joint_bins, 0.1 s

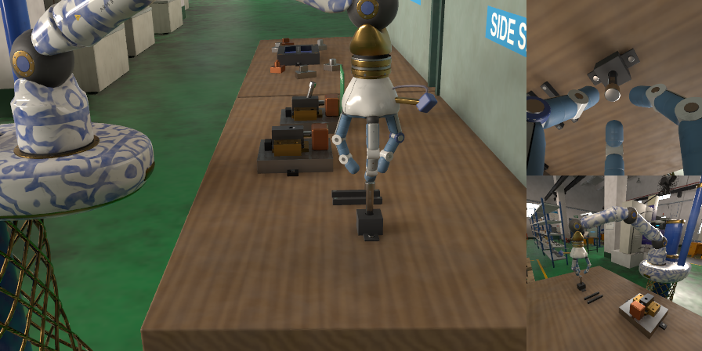R joints 14 54 1 56 0 70 133, 652 -145 111, 0 0 -100, -83 -56 0, 33, tips 0 -24 147, 21 12 147, -21 12 146. Torso joints 535. Base. Camera 609 -1087 449, -13 93 -35, 99 12 -5

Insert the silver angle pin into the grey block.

128 129 128 128 128 127 128 60 128 128 128 128 128 128 128 128 128 128 128 128 128
